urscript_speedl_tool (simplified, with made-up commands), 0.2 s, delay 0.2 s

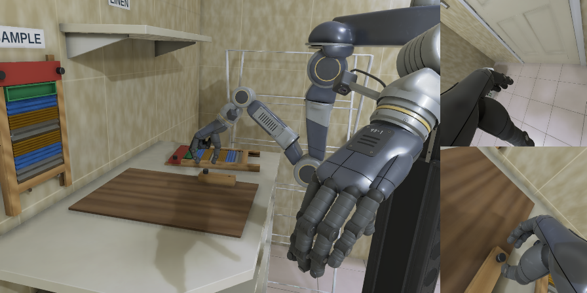R -35 344 1016, 0 100 0, -99 0 12, 36, tips 14 21 125, 24 72 126, 6 72 125, -10 41 66, -22 39 59. L 142 205 334, 0 100 0, 85 0 52, 96, tips 15 12 123, 21 -106 124, 4 -106 125, -13 -107 122, -28 -104 102. Base. Camera 426, 1 28 96, 100 -4 0

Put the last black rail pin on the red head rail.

right: speedl(in_tool([-0.002, -0.003, 0.068, 0.00, 0.00, 0.00]), a=5)
right: rq_move(204)
right: set_thumb([-0.003, 0.014, -0.002])
right: set_index([0.003, -0.015, 0.000])
right: set_middle([0.000, -0.017, -0.002])
right: set_ring([0.000, 0.000, 0.000])
right: set_little([0.000, 0.000, 0.000])
left: speedl(in_tool([0.000, 0.000, 0.000, 0.00, 0.00, 0.00]), a=5)
left: rq_move(0)
left: set_thumb([0.000, 0.000, 0.000])
left: set_index([0.000, 0.000, 0.000])
left: set_middle([0.000, 0.000, 0.000])
left: set_ring([0.000, 0.000, 0.000])
left: set_little([0.000, 0.000, 0.000])
set_base([0.000, 0.000, 0.00])
